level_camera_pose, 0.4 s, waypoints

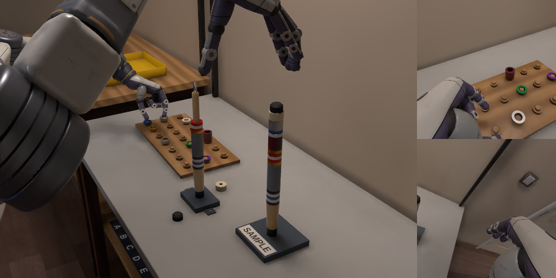R 48 197 639, 0 100 0, 98 0 19, 96, tips 15 -12 123, 21 106 124, 4 106 125, -13 107 122, -28 104 102. L -186 593 1391, 18 86 -47, -94 0 -35, 26, tips 15 -18 124, 15 -75 126, 7 -44 74, -10 -40 66, -21 -39 59. Base. Camera 1424, -1 44 90, 100 3 0
R512549410500600500598500519096t500500500i500500500m500500500r500500500l500500500 L454648598518586453406500465026t500500500i500500500m500500500r500500500l500500500 B500500500

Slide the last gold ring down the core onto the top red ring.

L450662608516586452405500469028t501500500i500499500m500500499 B500501500
